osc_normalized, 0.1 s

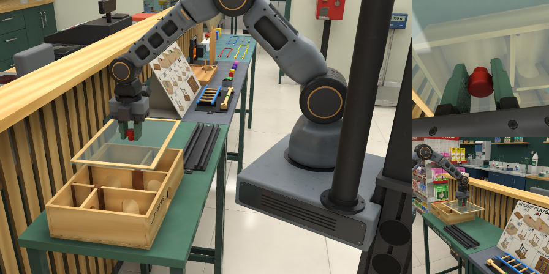R 527 179 138, 0 0 -100, -90 -43 0, 27. Base. Camera -223 924 600, 51 -76 -41, -83 -56 1

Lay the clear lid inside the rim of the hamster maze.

[-0.084, 0.130, -0.007, 0.000, 0.000, 0.000, 1.00, 0.000, 0.000, 0.000]
